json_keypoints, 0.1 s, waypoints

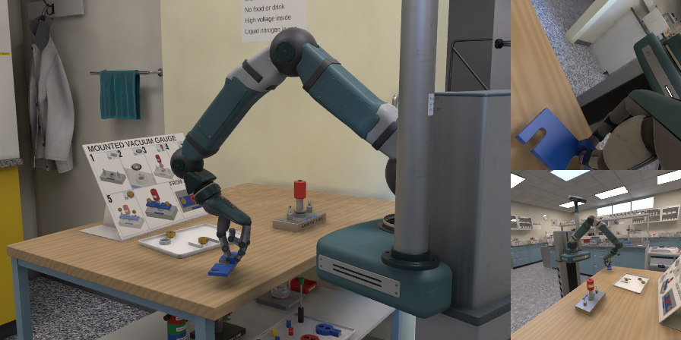R 420 174 54, -9 13 -99, -78 -62 -1, 0, tips 15 37 124, 16 57 125, 7 45 63. Base. Camera -584 890 455, 78 -61 -16, -62 -79 -1
{"arm": {"points": [430.8, 158.2, 172.0, 427.4, 179.7, 53.6, 411.7, 167.3, 53.5], "thumb": [15.1, 36.7, 124.1], "index": [16.0, 57.0, 124.9], "middle": [6.5, 45.2, 62.5]}, "base": [0.0, 0.0, 0.000]}

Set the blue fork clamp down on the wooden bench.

{"arm": {"points": [432.7, 157.2, 158.3, 429.1, 179.6, 40.1, 413.5, 167.1, 39.9], "thumb": [19.1, 66.2, 110.5], "index": [21.9, 30.3, 111.1], "middle": [6.5, 45.2, 62.4]}}
